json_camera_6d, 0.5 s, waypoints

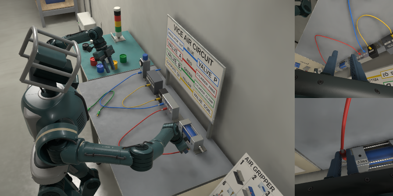R 188 260 1523, 40 56 72, -39 -61 69, 13. L -202 -158 1654, 32 86 40, 61 -52 60, 30. Base. Camera 1269, 1 -76 -65
{"right": {"position": [0.188, 0.260, 1.523], "rotation": [-0.827, 0.561, 0.028, -0.391, -0.610, 0.690], "gripper": 0.013}, "left": {"position": [-0.202, -0.158, 1.654], "rotation": [-0.724, -0.051, 0.688, 0.609, -0.516, 0.603], "gripper": 0.030}, "base": [0.000, 0.000, 0.000]}

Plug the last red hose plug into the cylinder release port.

{"right": {"position": [0.193, 0.249, 1.569], "rotation": [-0.821, 0.570, 0.027, -0.397, -0.605, 0.690], "gripper": 0.000}, "left": {"position": [-0.202, -0.158, 1.655], "rotation": [-0.724, -0.051, 0.688, 0.609, -0.516, 0.603], "gripper": 0.030}, "base": [0.000, 0.000, 0.000]}
